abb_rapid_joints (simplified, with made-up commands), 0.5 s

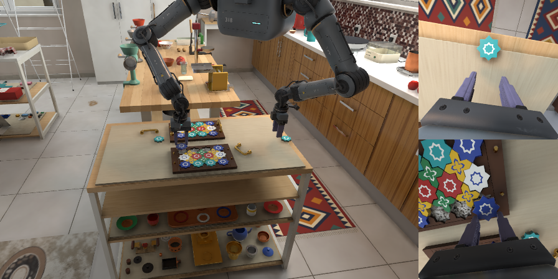R joints 54 32 -108 92 -52 -31 -79, 331 -160 64, 0 0 -100, 68 -73 0, 39. L joints 14 46 -125 115 29 -66 40, -40 178 68, 0 -1 -100, 73 68 -1, 52. Torso joints 607. Base. Camera 1217 621 785, -70 -49 -51, -58 81 2
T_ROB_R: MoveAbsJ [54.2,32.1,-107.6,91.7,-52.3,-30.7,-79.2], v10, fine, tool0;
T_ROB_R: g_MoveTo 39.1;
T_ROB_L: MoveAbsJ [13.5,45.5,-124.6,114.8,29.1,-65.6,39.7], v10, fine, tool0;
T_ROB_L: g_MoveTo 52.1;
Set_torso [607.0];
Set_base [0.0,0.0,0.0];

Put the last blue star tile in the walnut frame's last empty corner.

T_ROB_R: MoveAbsJ [53.7,30.7,-108.1,90.2,-51.5,-30.5,-81.0], v20, fine, tool0;
T_ROB_R: g_MoveTo 34.1;
T_ROB_L: MoveAbsJ [7.5,47.3,-123.6,111.1,36.4,-60.7,42.3], v80, fine, tool0;
Set_base [0.1,0.1,0.0];
